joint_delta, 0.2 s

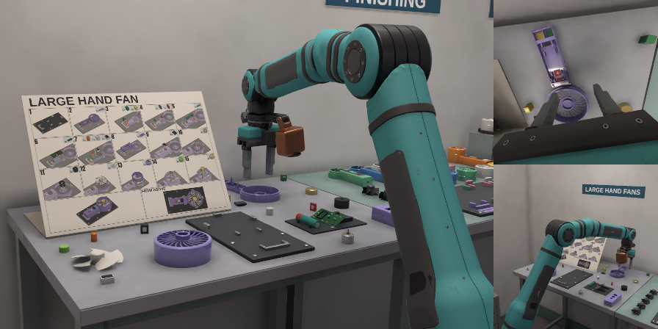R joints -12 25 77 0 77 161, 888 169 55, 1 1 -100, 51 -86 0, 65. Camera -556 429 373, 97 -15 -20, -15 -99 2

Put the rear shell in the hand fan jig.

R486503495513461506500
